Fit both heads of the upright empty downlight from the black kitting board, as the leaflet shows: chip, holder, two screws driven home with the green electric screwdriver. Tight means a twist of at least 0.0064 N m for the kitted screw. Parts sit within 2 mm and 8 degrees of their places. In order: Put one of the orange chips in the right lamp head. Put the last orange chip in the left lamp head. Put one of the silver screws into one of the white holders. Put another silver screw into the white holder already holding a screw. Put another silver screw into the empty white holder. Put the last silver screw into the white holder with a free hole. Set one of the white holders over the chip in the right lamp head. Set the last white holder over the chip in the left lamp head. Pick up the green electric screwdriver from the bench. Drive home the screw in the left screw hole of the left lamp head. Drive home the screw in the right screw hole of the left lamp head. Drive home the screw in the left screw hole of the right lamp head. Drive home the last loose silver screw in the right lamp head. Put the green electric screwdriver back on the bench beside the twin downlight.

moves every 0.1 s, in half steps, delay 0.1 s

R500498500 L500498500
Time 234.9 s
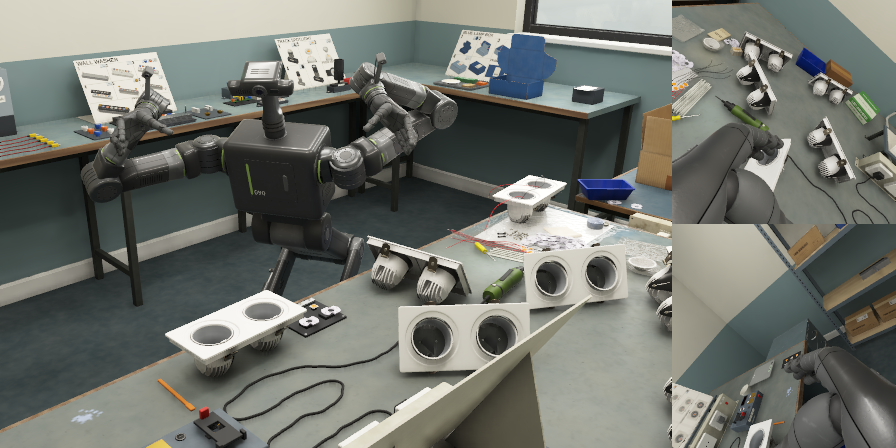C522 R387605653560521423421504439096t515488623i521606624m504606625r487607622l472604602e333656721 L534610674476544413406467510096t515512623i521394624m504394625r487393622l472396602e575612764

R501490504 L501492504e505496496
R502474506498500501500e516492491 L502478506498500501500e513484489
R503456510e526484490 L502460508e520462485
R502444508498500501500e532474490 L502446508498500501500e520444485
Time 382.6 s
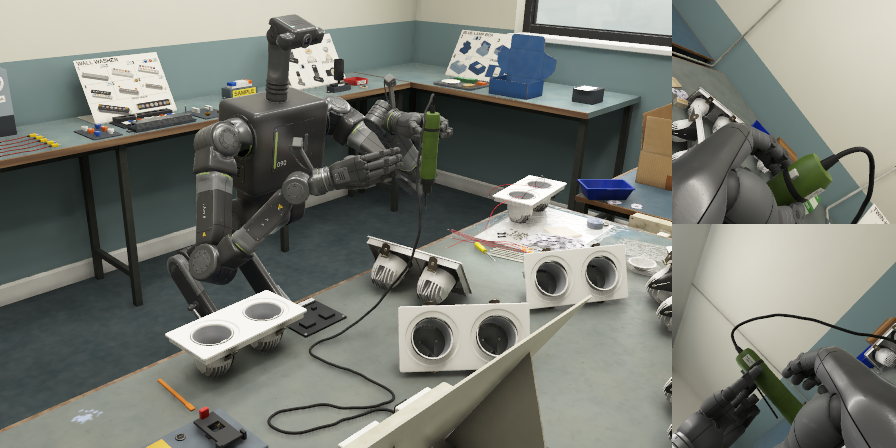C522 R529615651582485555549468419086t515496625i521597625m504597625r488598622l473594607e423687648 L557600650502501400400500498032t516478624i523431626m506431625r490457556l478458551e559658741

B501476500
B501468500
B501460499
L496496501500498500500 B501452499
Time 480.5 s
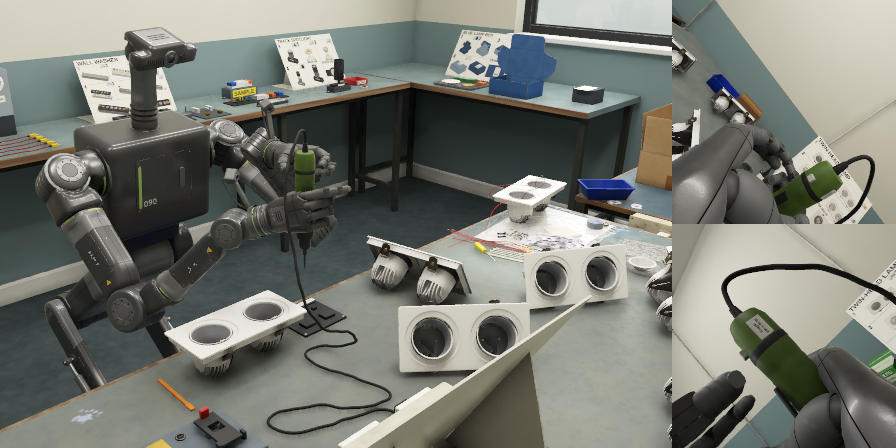C522 R501610570589484543535465413051t516502624i515593626m506543577r490537574l476538569e394681581 L486601577501500400400500499057t515490625i523418625m506417625r490460566l479461560e486664663

Rt497509502 L498496486
L499496477501500502500
L500498468503500501500e499486484
L502498466503498503500e508474487
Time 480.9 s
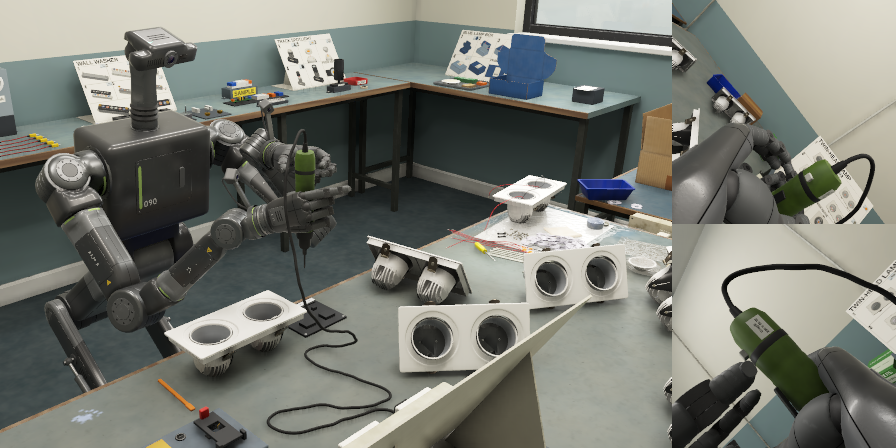C522 R501610570589484543535465413054t516499624i515593626m506543577r490537574l476538569e394681581 L486601574501500400400499499057t515490625i523418625m506417625r490460566l479461560e485663661

Rt497513501 L500496468e517466493
L500496475503500501500e513474494
L500498481503500501500e504486492
L498498488
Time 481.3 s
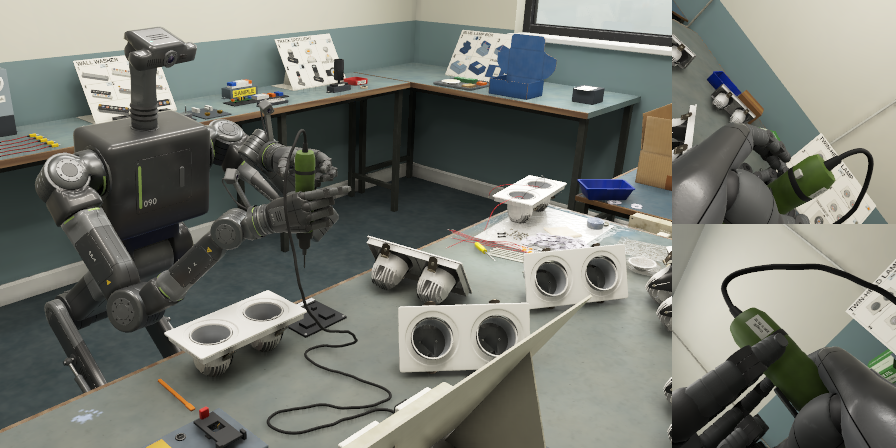C522 R501610569589484543535465413052t516501624i515593626m506543577r490537574l477538569e394680581 L487601567502502400400498498057t515490625i523418625m506417625r490460566l479461560e487657658

Ll500499500
hold
Rt498510502
hold
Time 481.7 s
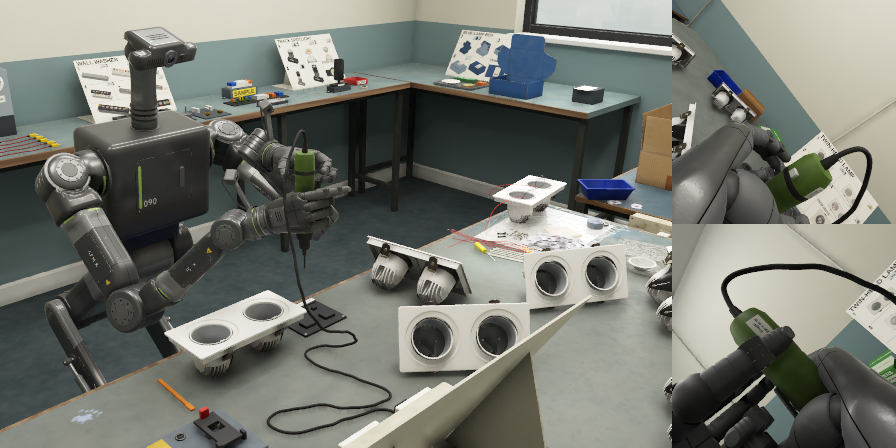C522 R501610569589484543535464414052t516501624i515593626m506543577r490537574l476538569e393680581 L487601566502503400400497497057t515490625i523418625m506417625r490460566l479461559e487657658

Lt500495500i501505500m500505500
hold
Lt500495500i500505500m500505500
Lt500496500i500505500m500505500
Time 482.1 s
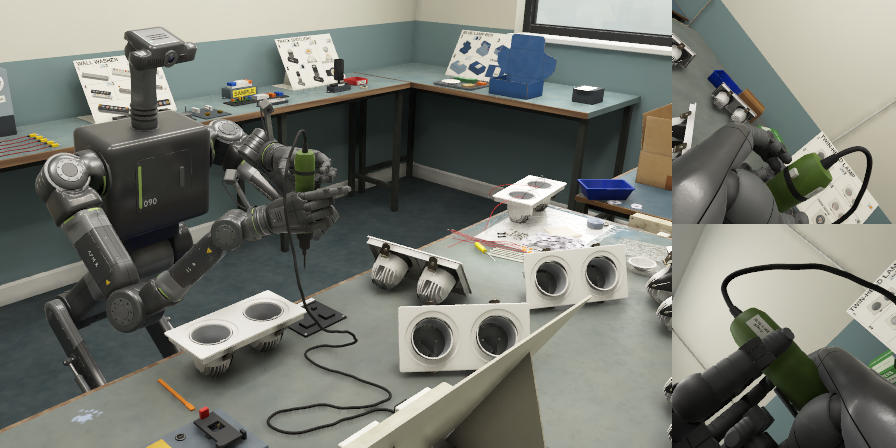C522 R501610569589484543535464414054t516499624i515593626m506543577r490537574l476538569e393680581 L487601566502503400400497497050t515487625i524421625m506421625r490460566l479461559e487657658

Rt499513501 Lt500496500i500505500m500505500
Lt500496500i500505500m500505500
Lt500496500i500505500m500505500
Lt500495500i500505500m500505500
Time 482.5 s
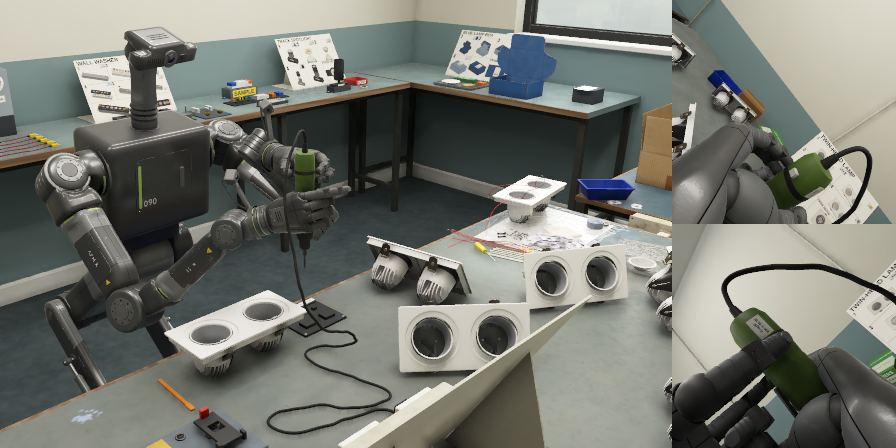C522 R501610569589484543535464414051t516502624i515593626m506543577r490537574l477538569e393680581 L487601566502503400400497497039t515481625i524427626m506427625r490460566l479461559e487657658

Lt500495500i500501500m500499500
Lt500499500i500502500m500501500
Lt500492498i499506498m500505498r500500499l500500499
Lt501484496i499511498m500510497r500500497l500500497
Lt502477494i498513497m500513496
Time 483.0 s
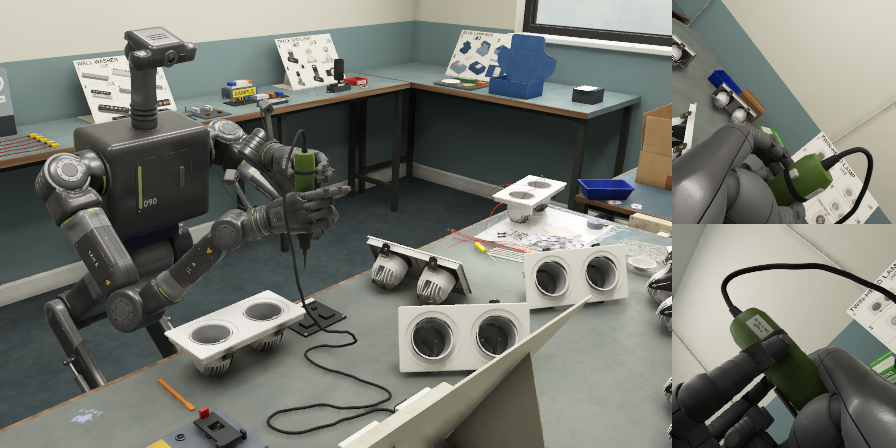C522 R501610569589484543535464414051t516502624i515593626m506543577r490537574l477538569e393680581 L487601566503503400400497497034t515478624i524430625m506429625r490460565l479461559e487657658

Lm500511496r500500497l500500497
Rt498509502 Lt502477494i498513497m499512497r500500497
Ll501499498
Lr500500497l501499498
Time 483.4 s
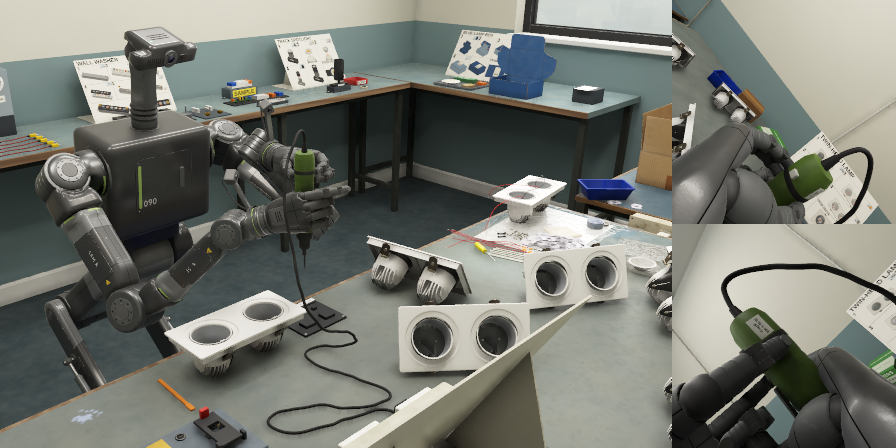C522 R501610569589484543535464413055t517499624i515593626m506543577r490537574l477538569e393681581 L487601566502503400400497497032t515478624i523431626m506430625r490460561l479460555e487657658

hold
Lm500511496r500499497l500500498
Rt498502500m500501497r500500496l501500494
Rt498501500i501502500m500501501r500500497 Ll500500498
Rt498497500i502506500m499503516r500500507l502499498
Rt498494500i504509499m498523538r498514532l502501518 Lr499499499l500499499
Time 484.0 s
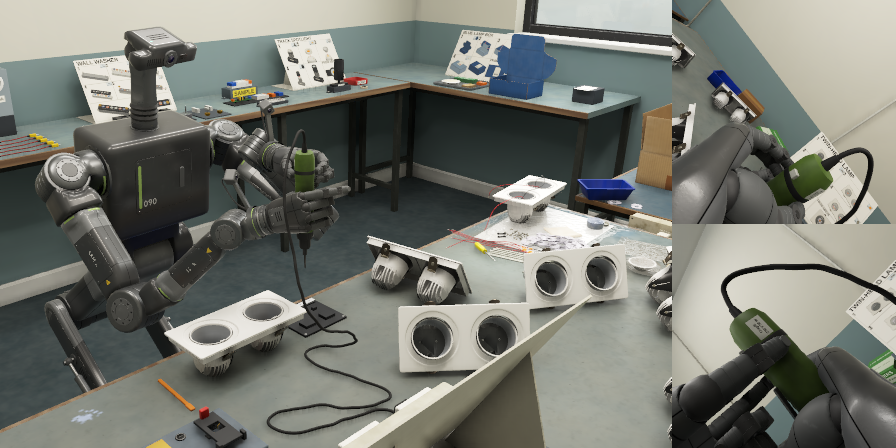C522 R501610569589484543535464413057t517496624i515594626m506544579r490538575l476539570e393681581 L487601566502503400400497497032t515478624i524430626m506430625r490459558l479460552e487657658

Rt498493499i505509499m498554543r495547546l498527537
Ri504507499m499553529r497561537l496557533 L496498501
Rm500539508r500549514l494561512 Lm499513496r500499499
Rm500517500l496537495
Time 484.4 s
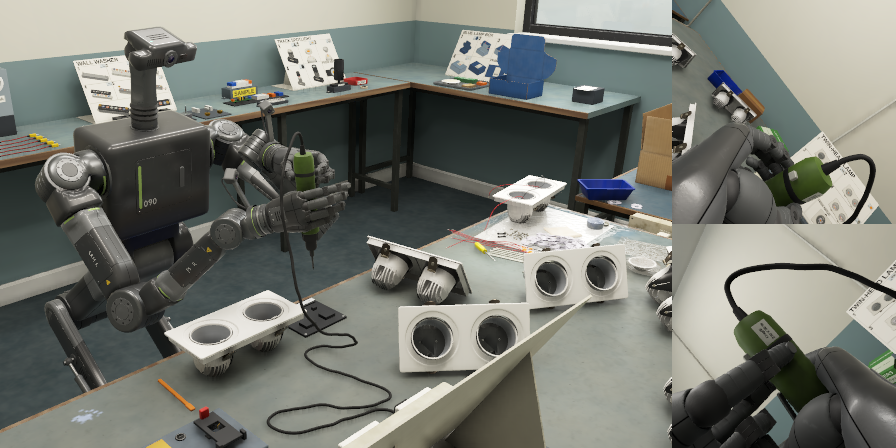C522 R501610569589484543535464413094t514488623i521605624m504589625r486578622l476565608e394680581 L487601566502503400400497497032t512477624i523431626m506429626r490458557l479459551e487657658

Rr501512498l499514494
Rm500503500l499506497 Lt507478494r500499499
hold
Rt502500500
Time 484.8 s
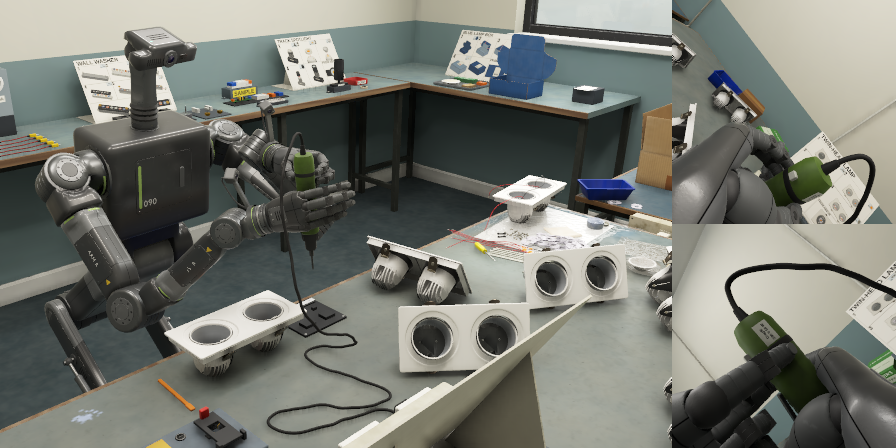C522 R501610569589484543535464414096t514488623i521604625m504606625r488605622l472602604e394680581 L487601566503503400400497497032t512477624i523431626m506429626r490458556l479459551e487657658

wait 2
Rt502501500
R496498501t502502500
R493500498
R486500494t502502501 Lt508478494m500513495
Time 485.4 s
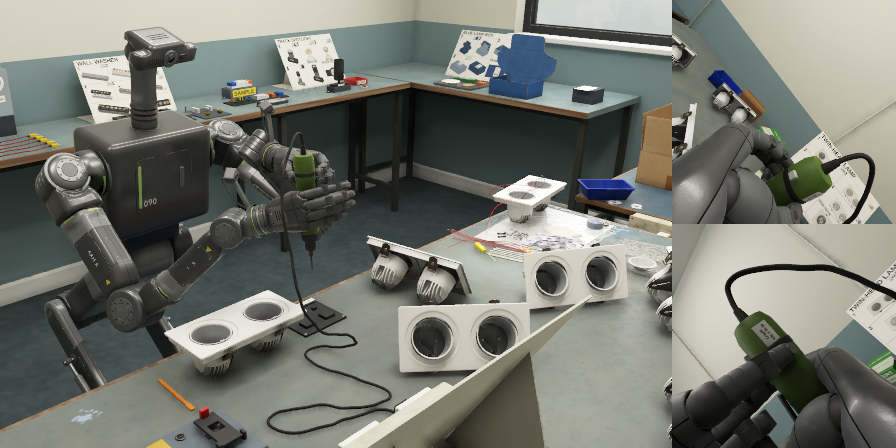C522 R501610569589485543535464414096t515489622i521604625m504606625r488606622l472604602e394680581 L487601566503503400400497497032t513477624i523431626m506429626r490457556l479459551e487657658

R478502490t503502501 Lt507483496i499509497m500510496l500499500
R464504484t502502501 Lt506484497i499509498m500509497
R451506478
R438508471500500500500t500501500
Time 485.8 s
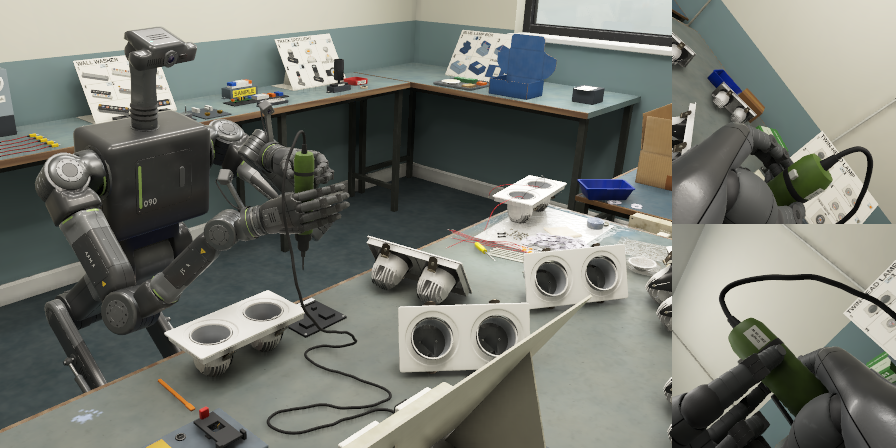C522 R496611567589485543535464413096t517491623i521604625m504606625r488606622l472604602e388682578 L487601566502503400400497498033t516478624i523430625m506430625r490457556l478458551e487657658

R428510466
R421510462498502501500t499498500
R421512462495502504500t498496500
R425512457490506507500e413494444
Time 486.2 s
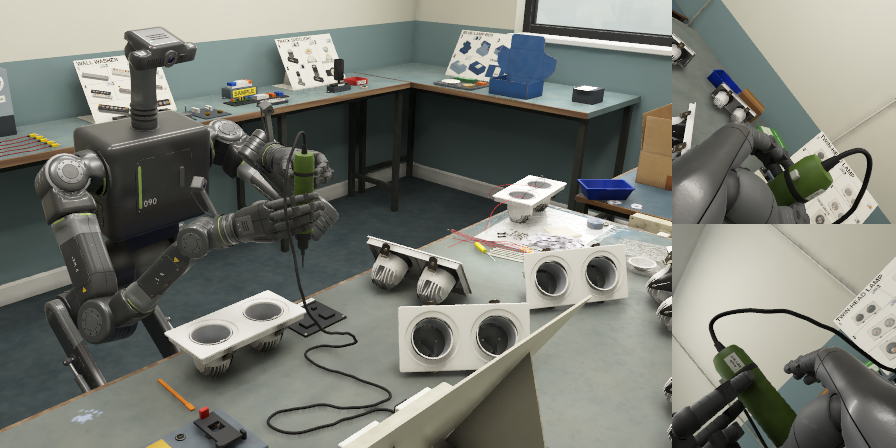C522 R484613561589485542535464413096t517491623i521604625m504606625r488606622l472604602e378685573 L487601566502503400400497498033t516479625i523431626m506431625r490457556l478458551e487657658

R431512455483508512500e411482438
R434510450476512516500e412472440
R436510449471516520500e413466444
R437510449469518520500 L499496503t503483496m500507498
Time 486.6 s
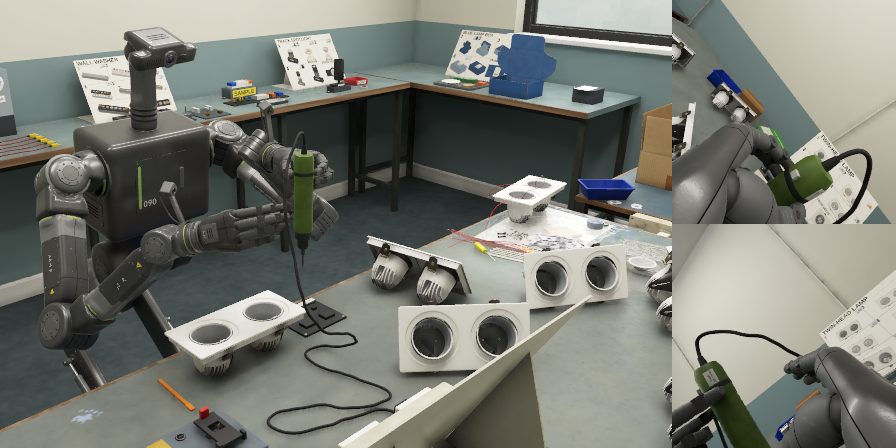C522 R470616552592496538533458415096t515488623i521604625m504606625r488606622l472604602e361682562 L487601566502503400400497498033t516479625i523431626m506431625r490457556l478458551e487657658

R438510450469518520500
R439510448469516522500
R440510450469516522500
R440510450469518522500
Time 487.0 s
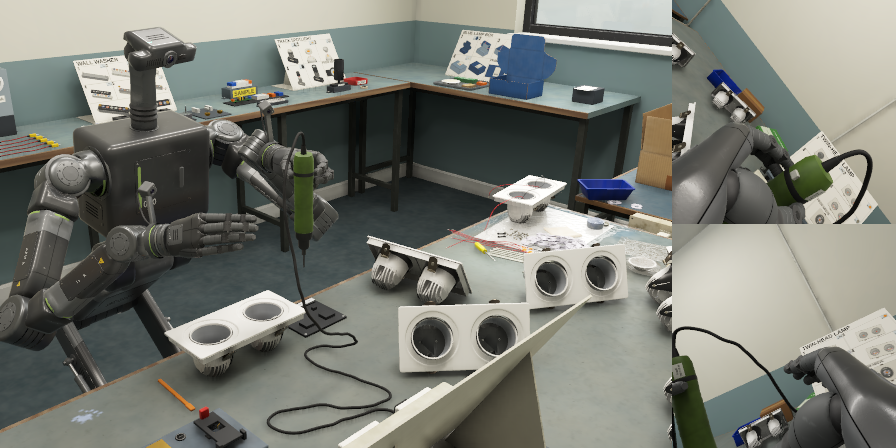C522 R457620539595519524530444423096t515488623i521604625m504606625r488606622l472604602e340671551 L487601566502503400400497498033t515478625i523431626m506430625r490457556l478458551e487658658

R441510452471518520500
R443510453471516520500
R449510458473514519500
R461508468480512515500
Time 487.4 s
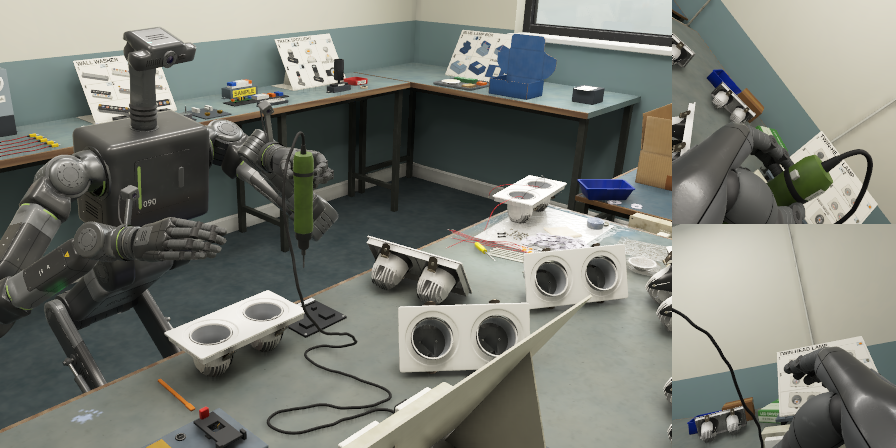C522 R445623529593535508531434432096t515488623i521604625m504606625r488606622l472604602e325662549 L486601566502503400400497498033t515478625i523431626m506430625r490457556l478458551e487658658

R472504479487508511500
R487500492493504504500
hold
hold
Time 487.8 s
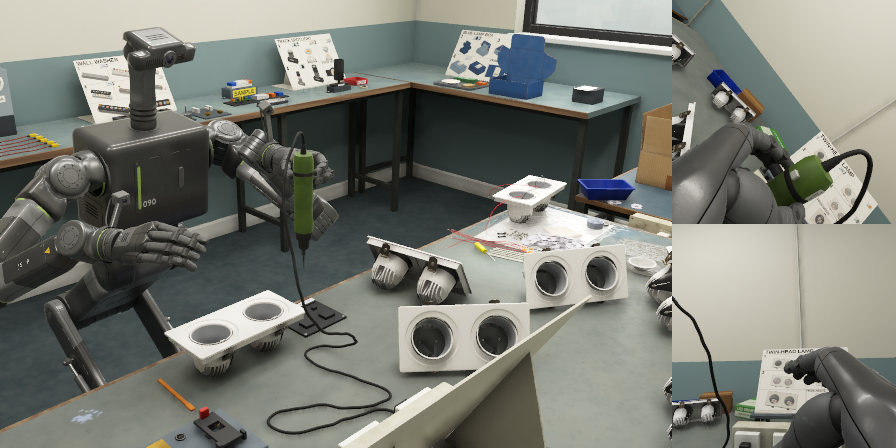C522 R441624524591541500532430436096t515488623i521604625m504606625r488606622l472604602e320659549 L486601566502503400400497498033t515478625i523431626m506430625r490457556l478458551e487658658

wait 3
R499496503
hold
hold
R499496504 B500502500
B500508500
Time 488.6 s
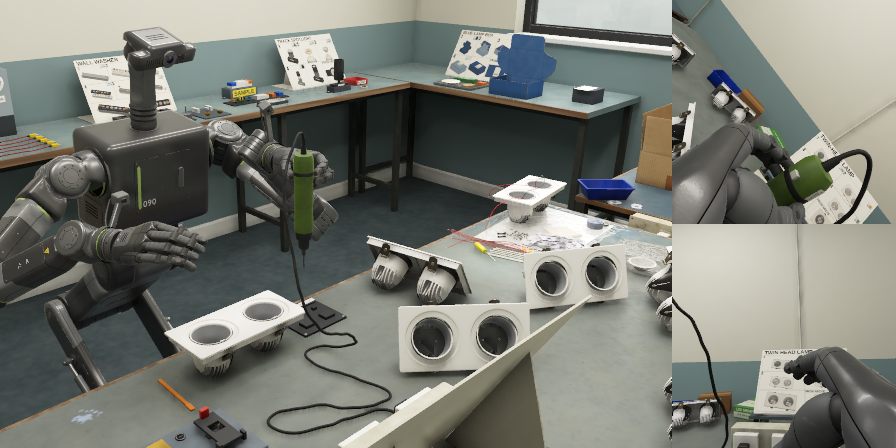C522 R440624524591541500531430436096t515488623i521604625m504606625r488606622l472604602e320659549 L487601566502503400400497498033t515478625i523431626m506430625r490457556l478458551e487658658

B500517500
B499528500
B499537501
B499546501
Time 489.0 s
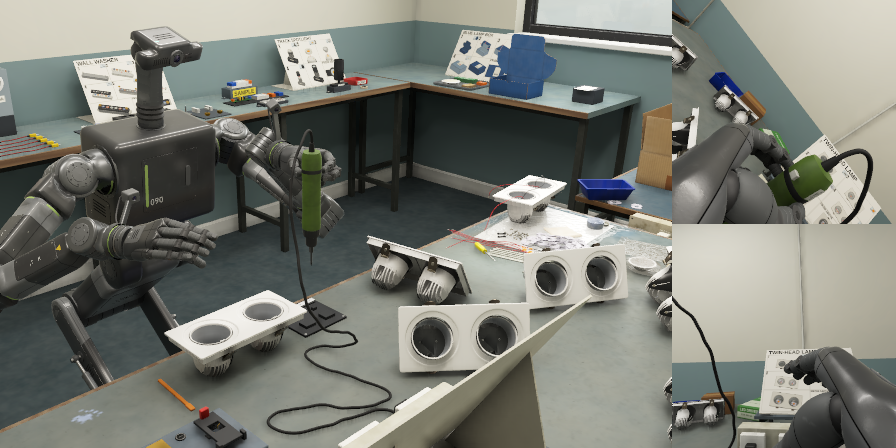C522 R446624530591541500531430436096t515488623i521604625m504606625r488606622l472604602e325659553 L492601571502503400400497498033t515478625i523431626m506430625r490457556l478458551e491658663

B499553501
B499560500
Lt502483496i500508498 B499564500
B498569500
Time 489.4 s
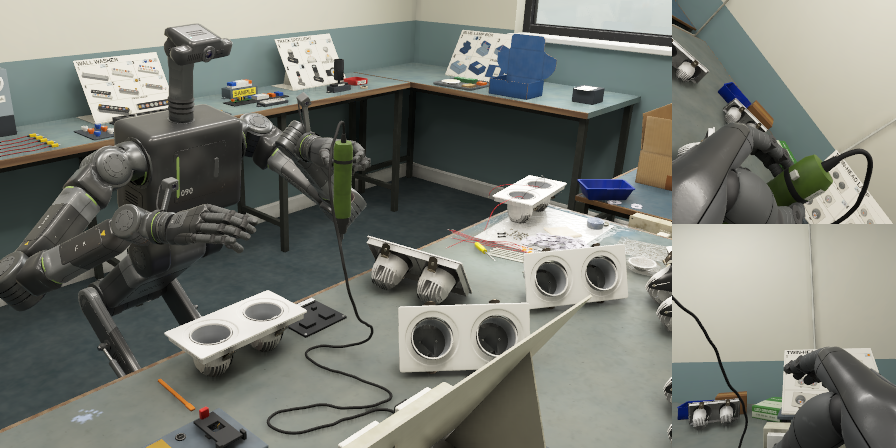C522 R461624547591541500531430436096t515488623i521604625m504606625r488606622l472604602e339659569 L507601589503503400400497497033t515478625i523431626m506430625r490457556l478458551e505658679

B498571501
B498573501
B499572501
B499571501
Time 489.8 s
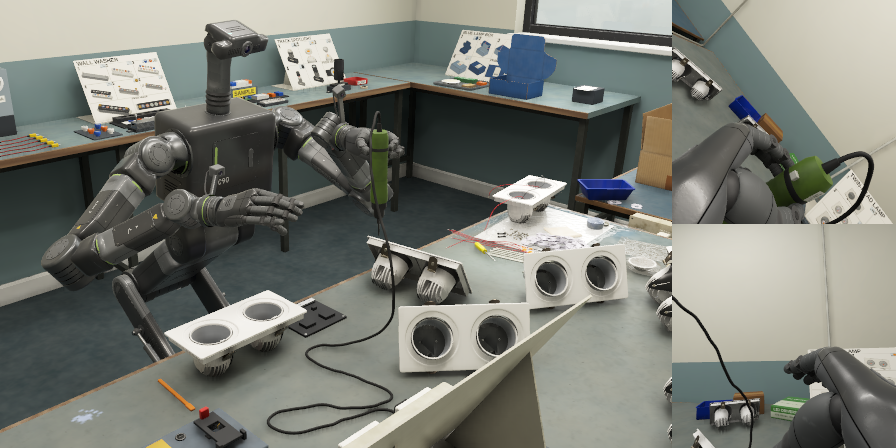C522 R481624570591541500532430436096t515488623i521604625m504606625r488606622l472604602e358659591 L527601612503503400400497497033t514478624i524431626m506430625r490457556l478458551e524658701

B499567501
Lt505483496 B498562501
B499557500
B499550500
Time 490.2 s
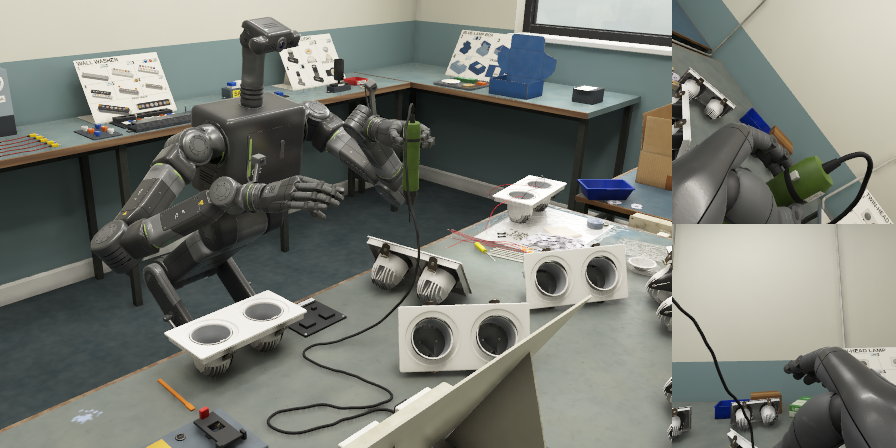C522 R500624591591541500532430436096t515488623i521604625m504606625r488606622l472604602e377659612 L546601633503503400400497497033t514478624i524431626m506430625r490457556l478458551e543658722

B499542500
B499533501
R496498499500500500500 B500523501
B500514500
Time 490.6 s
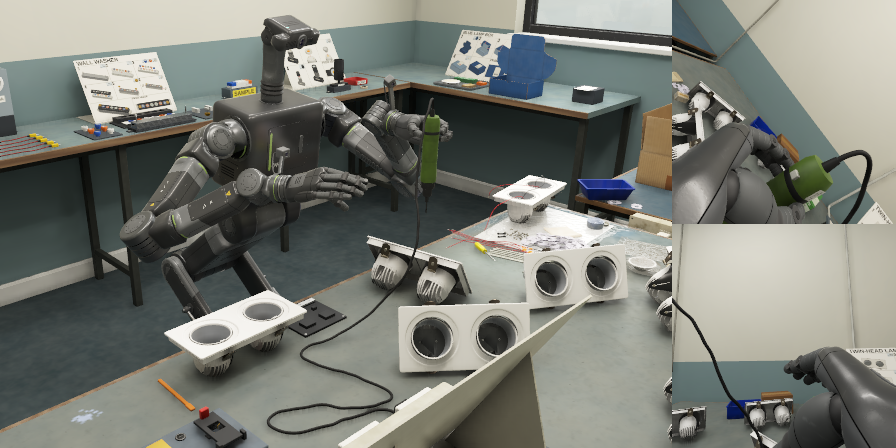C522 R511624604591541500532430436096t515488623i521604625m504606625r488606622l472604602e389659626 L557601646503503400400497497033t515478624i524431626m506430625r490457556l478458551e555658736

hold
hold
hold
hold
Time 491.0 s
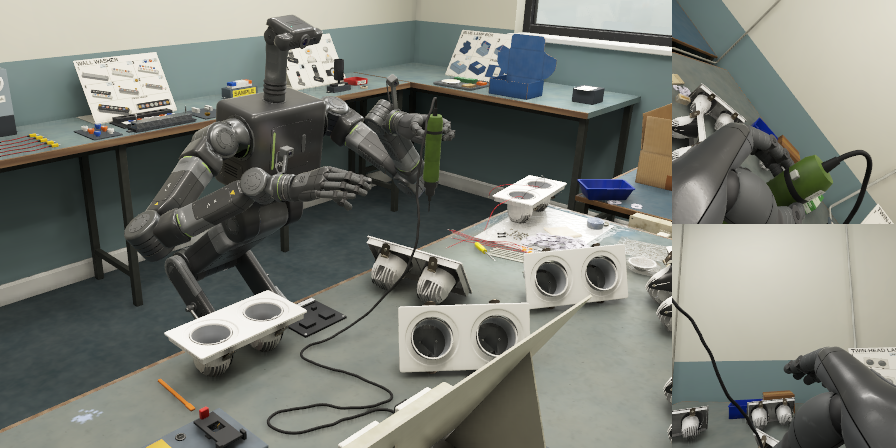C522 R512624605591541500532430436096t515488623i521604625m504606625r488606622l472604602e392659628 L558601647503503400400497497033t515478624i524431626m506430625r490457556l478458551e557658739

hold
hold
hold
hold
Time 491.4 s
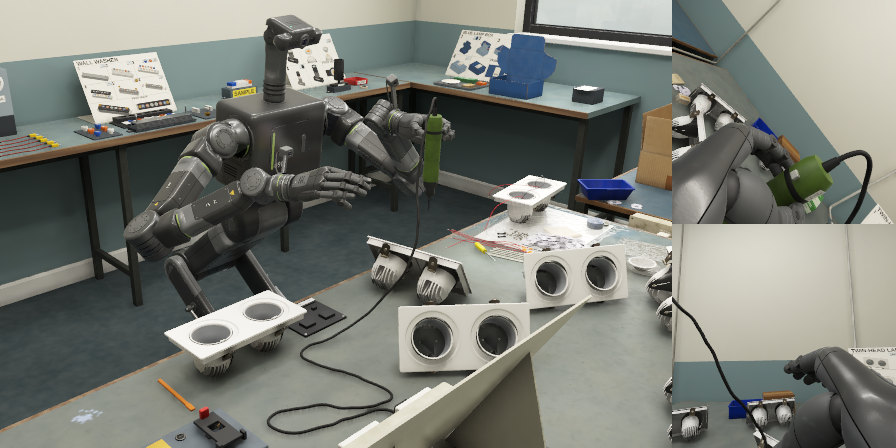C522 R512624605591541500532430436096t515488623i521604625m504606625r488606622l472604602e392659628 L558601647503503400400497497033t515478624i524431626m506430625r490457556l478458551e557658739

hold
L499498504
hold
hold
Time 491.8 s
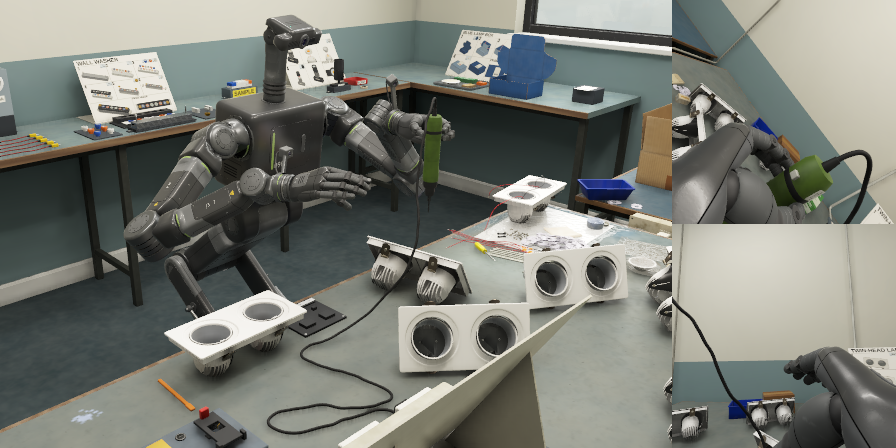C522 R512624605591541500532430436096t515488623i521604625m504606625r488606622l472604602e392659628 L558601647503503400400497497033t515478624i524431626m506430625r490457556l478458551e557658739

hold
L515500508502504499500
L534504514504510499500
L567514525506520498500
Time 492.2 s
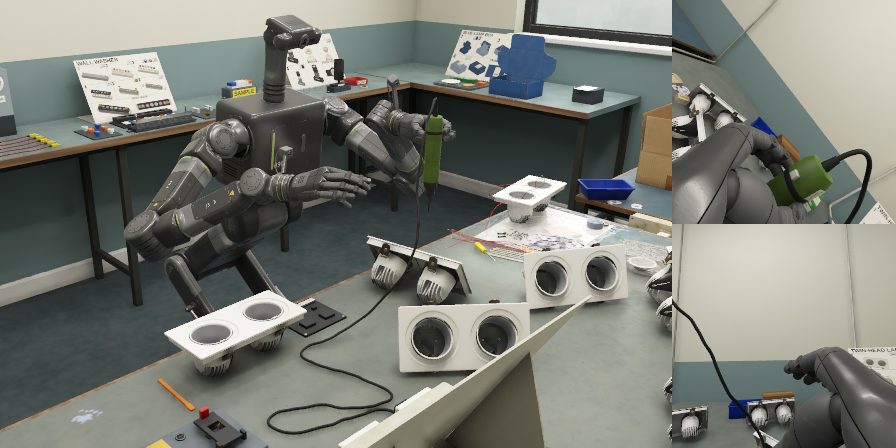C522 R512624605591541500532430436096t515488623i521604625m504606625r488606622l472604602e392659628 L559602647501504400400498498033t515478624i524431626m506430625r490457556l478458551e558658740

L590522532507528496500e543500602
L606526538507532496500t504482496i499509498m499508498e548490619
L611528540509534495500t504479494i499510497m499509497e544476618
L609528539509534495500t504477494i499511497m499510497e538462607
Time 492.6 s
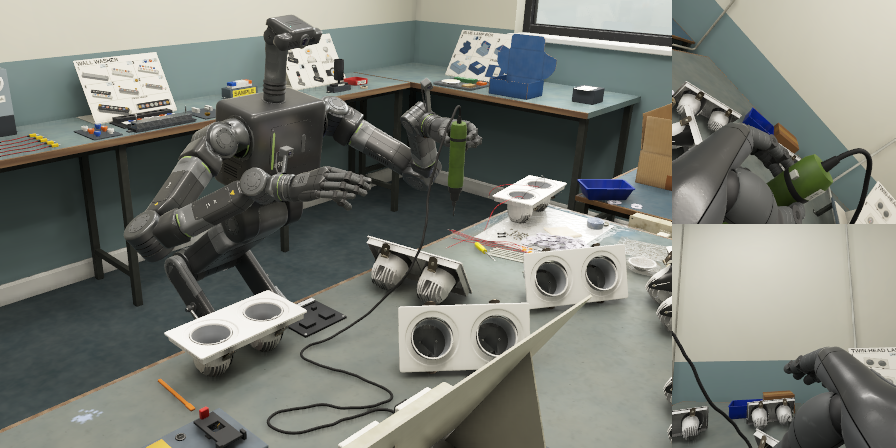C522 R512624605591541500532430436096t515488623i521604625m504606625r488606622l472604602e392659628 L576607652483509402401499517033t515478624i524431626m506430625r490457556l478458551e565658757

L611526540509534495500t504476494i499512497e532450595
L611524540510532497500e522456562
L611522540510532497500e512470525
L613524538510532497500e510476491
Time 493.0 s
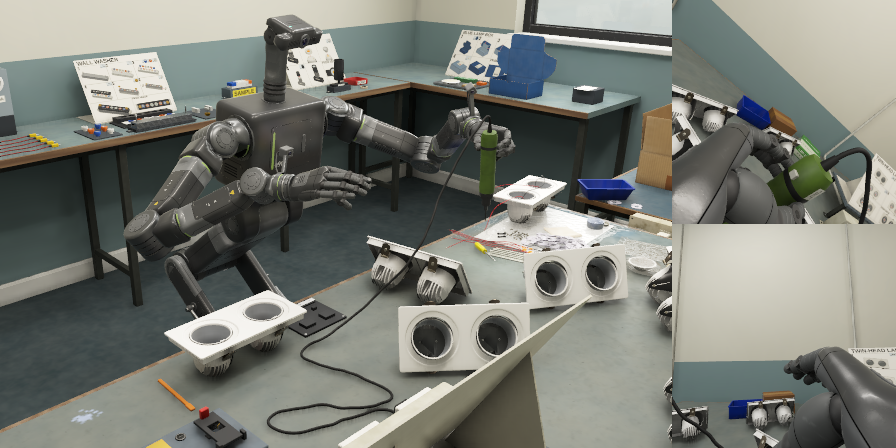C522 R512624605591541500532430436096t515488623i521604625m504606625r488606622l472604602e391659628 L597613660462516409408500538032t515478624i524431625m505430625r490457556l478458551e571650775

L610526534507534496500
L598532530507532496500
L577542524508528493500
L545562511510520493500
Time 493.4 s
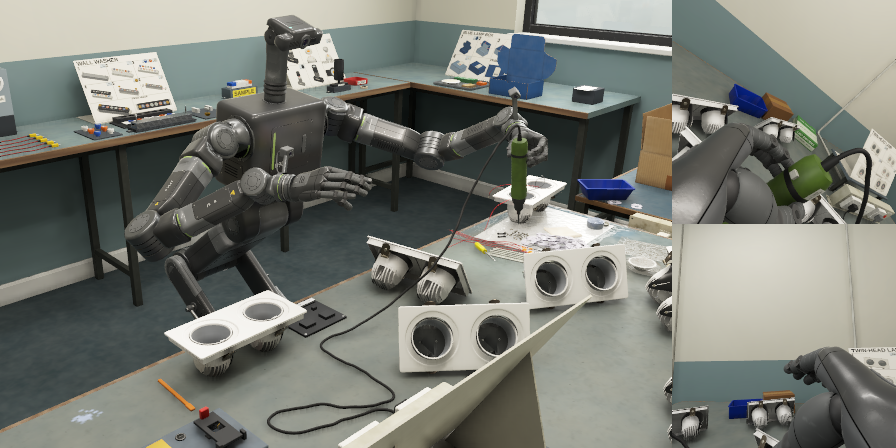C522 R512624605591541500532430436096t515488623i521604625m504606625r488606622l472604602e391659628 L617620666444522420418499557032t515478624i524431625m505430625r490457556l478458551e573645770

L518580496512510490500
L493596485513504489500
L485602480515500489500t504479494i499511497m500509497
L477600474519500486500t504484496i499509498m500507498
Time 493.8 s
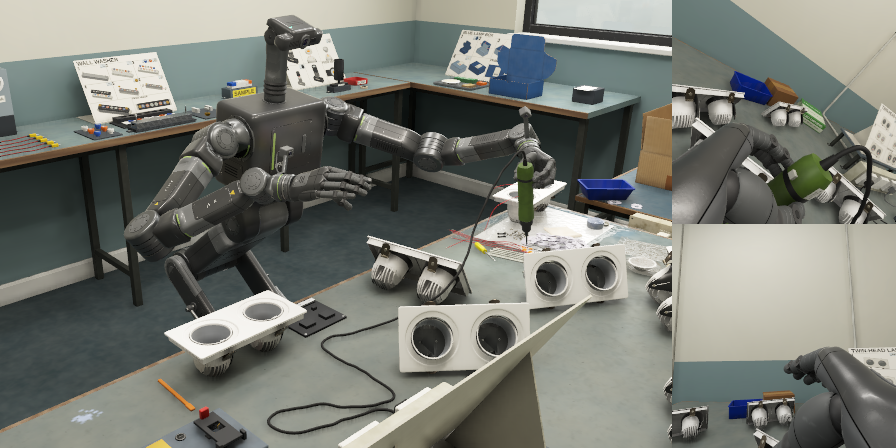C522 R512624605591541500532430436096t515488623i521604625m504606625r488606622l472604602e391659628 L620640665440533427423499563032t515478624i524431625m505430625r490457556l478458551e572647763

L473592469520500483500t503484496
L468576464523500480500
L464564459527500479500t503483496e496502489
L463548457531500478500
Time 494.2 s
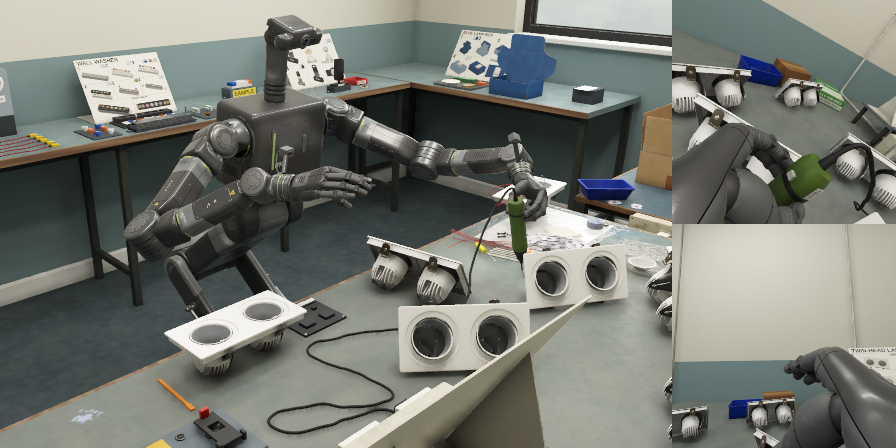C522 R512624605591541500532430436096t515488623i521604625m504606625r488606622l472604602e391659628 L615656659444548432423499563033t516478624i524431625m505430626r490457556l478458551e570651762

L464546459532498475500
L466540458532498475500
L466540460530500476500
L469540462530500476500
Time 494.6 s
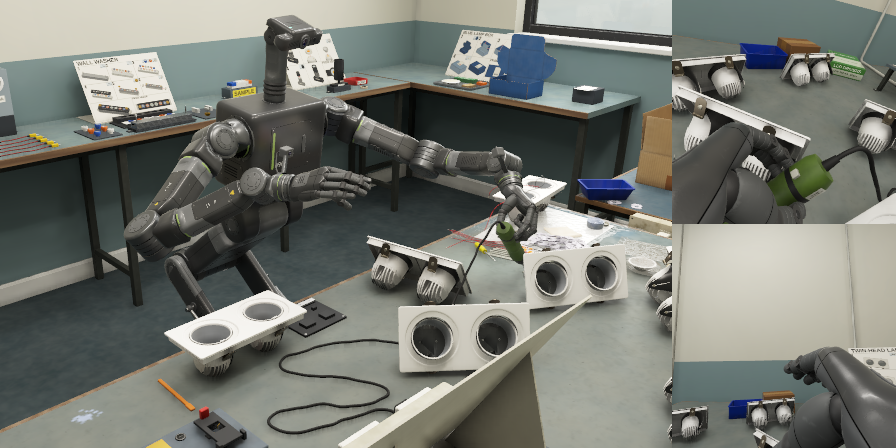C522 R512624605591541500532430436096t515488623i521604625m504606625r488606622l472604602e391659628 L608667650456572447422498562033t516478624i524430626m505430625r490457556l478458551e570648757

L468544464530500476500
L471546467532500475500
L473548469532500475500
L476546472530500476500
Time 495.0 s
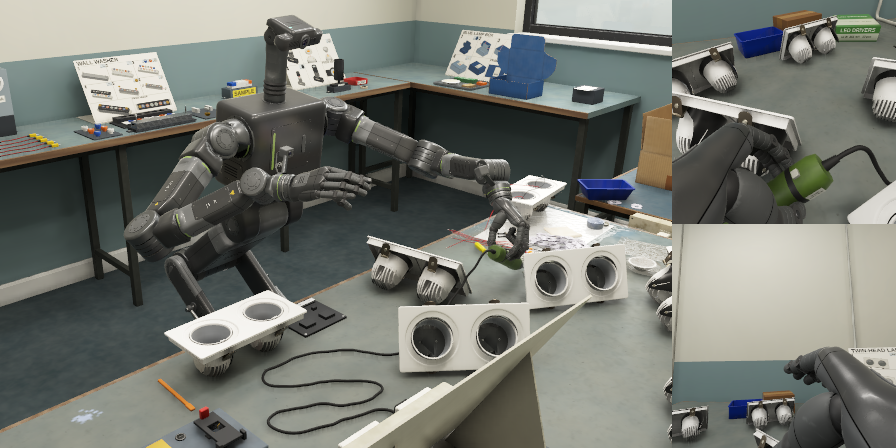C522 R512624605591541500532430436096t515488623i521604625m504606625r488606622l472604602e391659628 L603677644468587462422498562033t516478624i524430626m505430625r490457556l478458551e568647751

L478548476529500478500t501482496m501508498
L481544481527500479500
L484544484525500479500
L488538487523500480500t501483496m500507498e480484456
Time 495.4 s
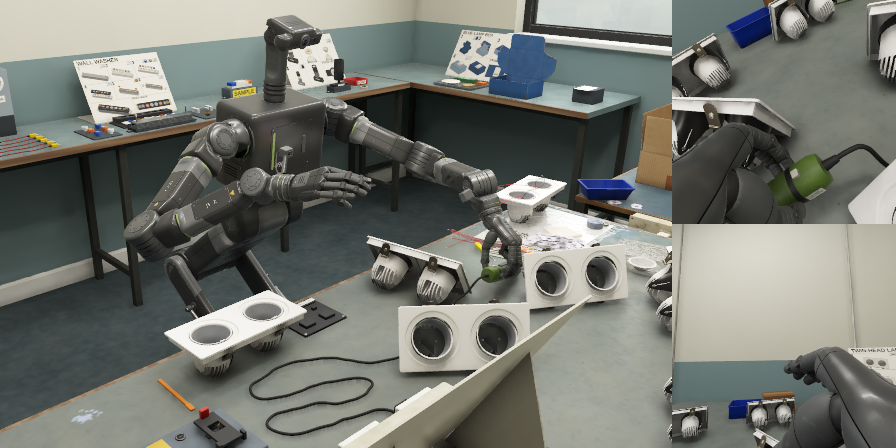C522 R512624605591541500532430436096t515488623i521604625m504606625r488606622l472604602e391659628 L600687640481596480422498562033t516478624i524430626m506430626r490457556l478458551e564645741

L489534491524500482500t500483496e480482456
L494526494522500483500e479484460
L493524498519500486500t500482496e477496461
L497516499513500489500e480496471
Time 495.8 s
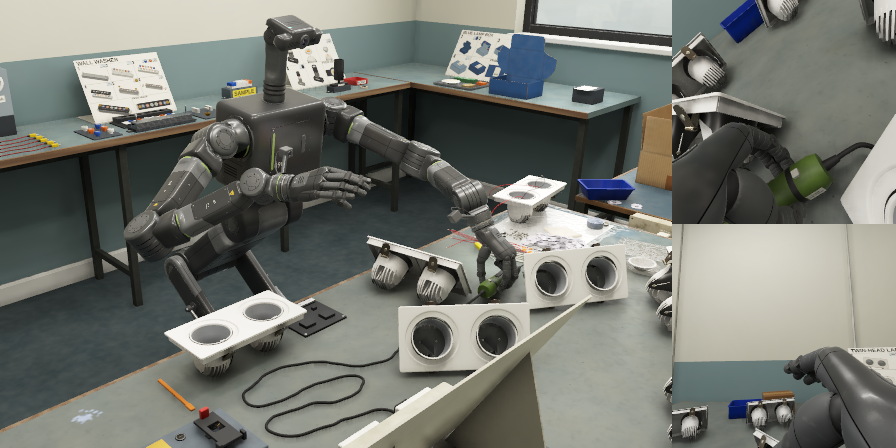C522 R512624605591541500532430436096t515488623i521604625m504606625r488606622l472604602e391659628 L599694638494600495421498562033t516478624i524430626m506430625r490457556l478458551e560642733

L498510501510500493500t500480495i499511497m499509497
Lt500478494i498512497m499510497
L499504503t500476494i498512497
hold
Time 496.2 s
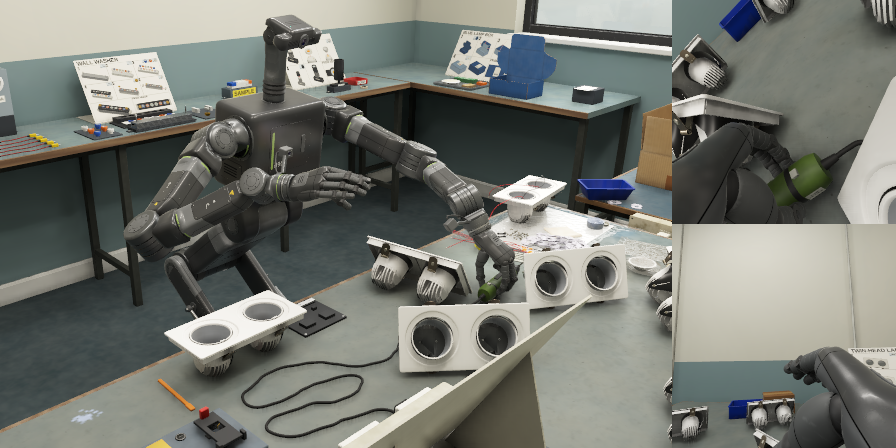C522 R512624605591541500532430436096t515488623i521604625m504606625r488606622l472604602e391659628 L599695638498600501421498561032t516478624i524431625m505431625r490457556l478458551e557641728

Li499512497
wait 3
Lt500487497i500507498m500505498
Lt500499500i500501500m500501500
Lt500501500i500499500m500499500
Lt500501500i500498500m500498500
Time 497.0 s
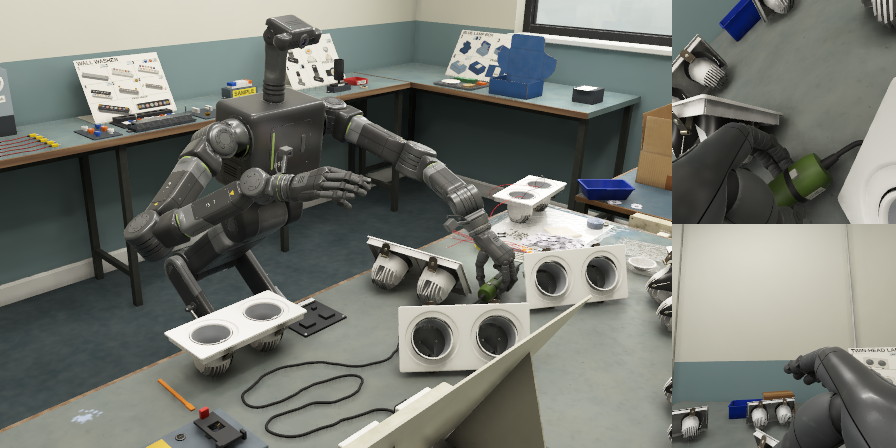C522 R512624605591541500532430436096t515488623i521604625m504606625r488606622l472604602e392659628 L599695637498600501421498561034t516479624i524431625m505431625r490457556l478458551e557641728

Lt500501500i500497500m500497500
Lt500502500i500497500m500497500
Lt499507500i500492500m500492500r500501502l500501501
Lt499508499i500492500m501492500r500502506l501502505
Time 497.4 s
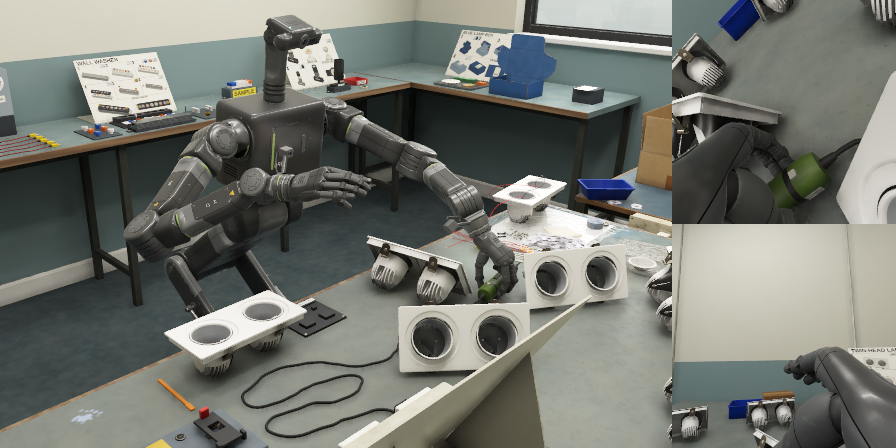C522 R512624605591541500532430436096t515488623i521604625m504606625r488606622l472604602e392659628 L598696638498600501421498562040t516483625i524427625m505427625r490457556l478458551e557642728

Lt499504500r500501505l500502504
Lt499500500r500501503l500502506
Lm500499500r500500502l500501504
L499496503r500500502l501501504
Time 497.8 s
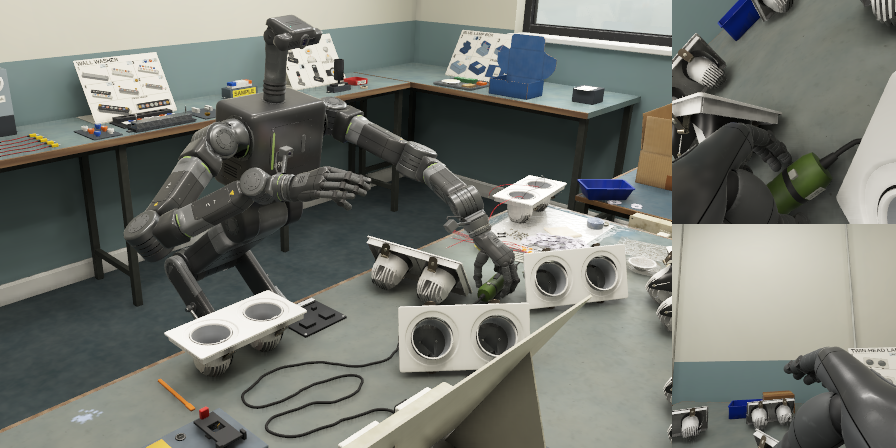C522 R512624605591541500532430436096t515488623i521604625m504606625r488606622l472604602e391659628 L598696638498600501421498562053t515488624i524420625m506420625r490459561l478460556e557642728

L499488503r500500502
L499474503r500500502
L497458505r500500502
L494446508
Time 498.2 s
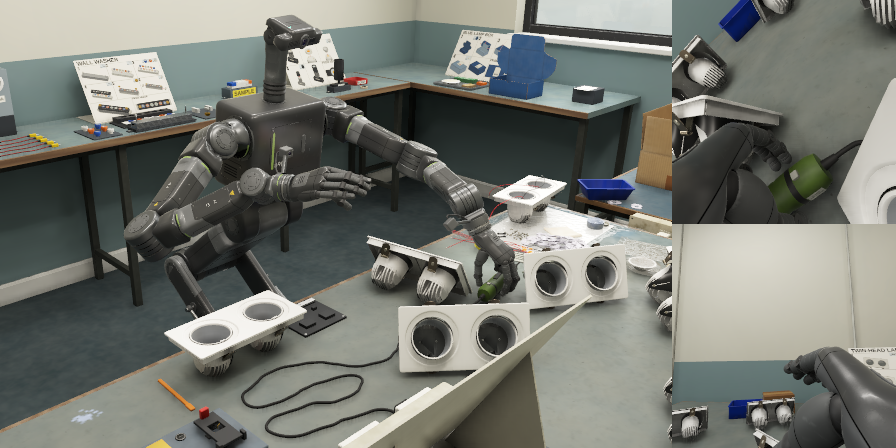C522 R512624605591541500532430436096t515488623i521604625m504606625r488606622l472604602e391659628 L598694638498600501421498562052t515487625i524420625m506420625r490459564l479461559e558641729

L488434514r500501501
L481420519r500501501
L474408523
L471398528499500498500e526460528
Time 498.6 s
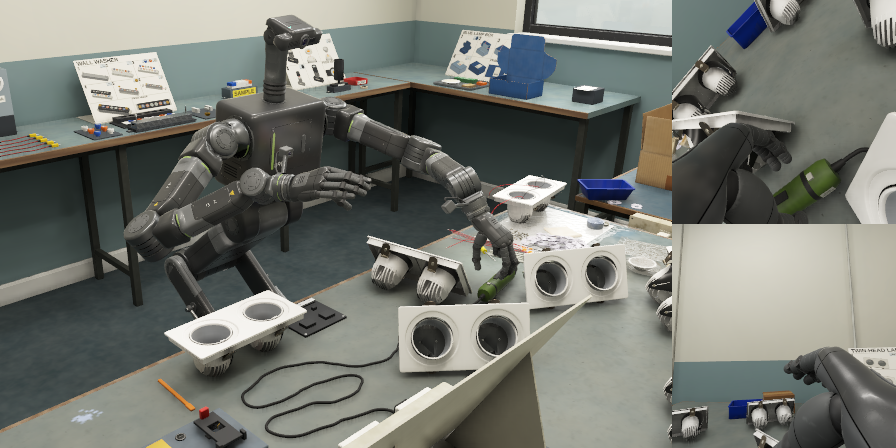C522 R512624605591541500532430436096t515488623i521604625m504606625r488606622l472604602e391659628 L596680640498600501421498562052t515487625i524420625m506420625r490460565l479461560e563636734

L474404536496502495500e530464541
L480416548488502489500
L490434562482504483500
L498448572478506476500
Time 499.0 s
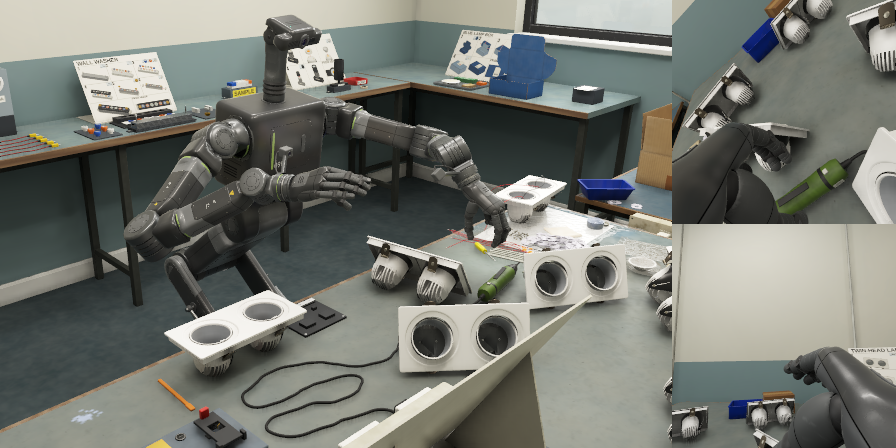C522 R512624605591541500532430436096t515488623i521604625m504606625r488606622l472604602e391659628 L591664645502600498422503562052t515487625i524420625m506420625r490460566l479461560e568631741

L501456575474506472500
L499460576474506472500
L499458576474506472500
L499458576474506471500
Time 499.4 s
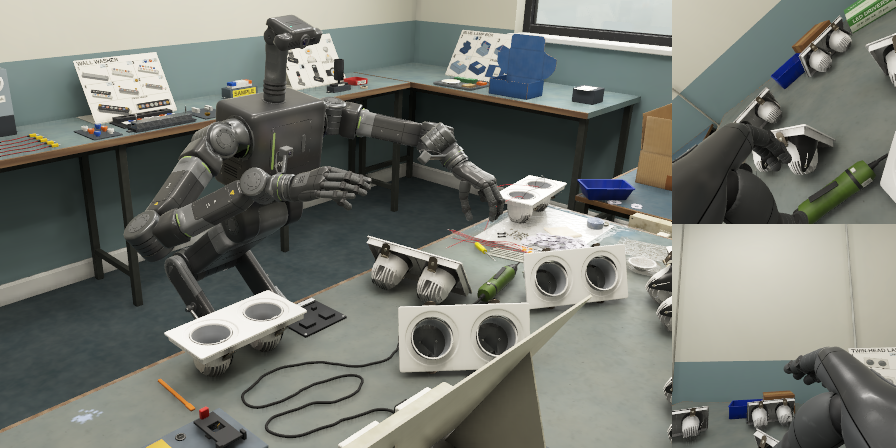C522 R512624605591541501532430436096t515488623i521604625m504606625r488606622l472604602e391659628 L592655659519596481427527562052t515487625i524420625m506420625r490460566l479461560e574633761

L501460575472506471500
L501462575472508471500e498506606
L501460577472508471500
L501462575474506471500
